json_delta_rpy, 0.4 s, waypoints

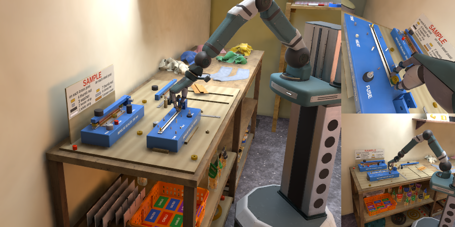R 653 -6 97, 0 0 -100, 100 -4 0, 1, tips 2 35 125, 28 56 126, 7 45 70. Base. Camera 1187 1494 701, -29 -88 -37, -95 31 1

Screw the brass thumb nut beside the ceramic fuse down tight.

{"arm": {"position": {"x": 0.4, "y": 0.2, "z": 0.0}, "grip": 0.00, "thumb": {"thumb_x": 13.0, "thumb_y": 8.0, "thumb_z": -1.3}, "index": {"index_x": -5.9, "index_y": -9.1, "index_z": -3.9}, "middle": {"middle_x": 0.0, "middle_y": -0.1, "middle_z": -0.8}}, "base": {"forward": 0.1, "left": 0.0, "turn_left": 0.0}}
